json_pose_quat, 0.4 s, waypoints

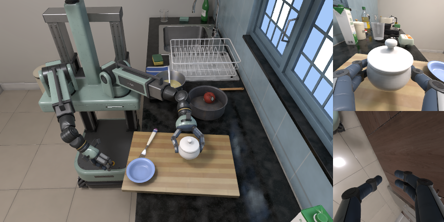R 527 151 712, 20 57 -80, 29 75 60, 27, tips 0 -23 145, 12 21 147, -12 21 147. L 596 543 937, 95 4 -30, 4 -100 0, 78, tips 0 50 145, 12 -46 146, -12 -44 146. Camera 1162 439 1689, -73 2 -69, 3 100 -1
{"right": {"position": [0.527, 0.151, 0.712], "rotation": [0.052, 0.171, 0.933, 0.313], "gripper": 0.027, "thumb": [0.000, -0.023, 0.145], "index": [0.012, 0.021, 0.147], "middle": [-0.012, 0.021, 0.147]}, "left": {"position": [0.596, 0.543, 0.937], "rotation": [0.012, -0.805, -0.015, -0.593], "gripper": 0.078, "thumb": [0.000, 0.050, 0.145], "index": [0.012, -0.046, 0.146], "middle": [-0.012, -0.044, 0.146]}}

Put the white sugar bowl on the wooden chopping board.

{"left": {"position": [0.588, 0.510, 0.894], "rotation": [-0.028, -0.804, 0.033, -0.593], "gripper": 0.063, "thumb": [0.000, 0.012, 0.138], "index": [0.012, -0.016, 0.141], "middle": [-0.012, -0.015, 0.142]}}
